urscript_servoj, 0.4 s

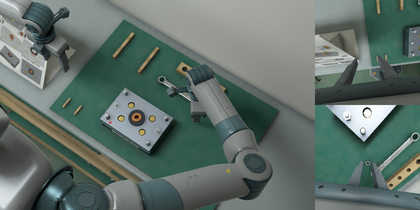R joints 65 38 -88 95 69 -78 -66, 593 -218 55, -1 0 -100, 83 56 -1, 30. L joints 80 52 -98 130 -105 83 -100, 447 235 174, 0 1 -100, 0 -100 -1, 68. Torso joints 830. Base. Camera -10 -527 1658, 32 25 -92, 57 -82 -3
servoj([1.1380, 0.6713, -1.5432, 1.6567, 1.2115, -1.3657, -1.1437]) # right
rq_move(195) # right
servoj([1.3893, 0.9032, -1.7045, 2.2762, -1.8397, 1.4417, -1.7431]) # left
rq_move(119) # left
set_torso([0.830])
set_base([0.000, 0.000, 0.0000])

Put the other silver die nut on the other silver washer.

servoj([1.1245, 0.6625, -1.5409, 1.6399, 1.2002, -1.3577, -1.1049]) # right
rq_move(203) # right
set_base([0.000, 0.000, 0.0002])
